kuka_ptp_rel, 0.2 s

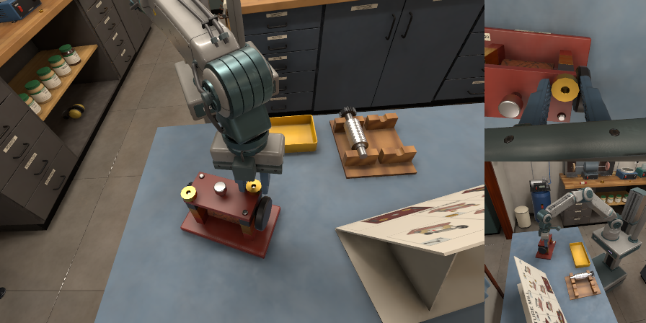R joints 28 46 45 66 -32 79 -137, 679 -59 136, 1 -1 -100, 50 87 0, 33. Torso joints 459. Camera 947 -120 548, -62 11 -77, 32 94 -12

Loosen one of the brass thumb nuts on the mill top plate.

PTP_REL {A1 -2.50, A2 -1.26, A3 -5.06, A4 -0.10, A5 3.59, A6 -0.84, A7 21.06}
GRIP(39.1)
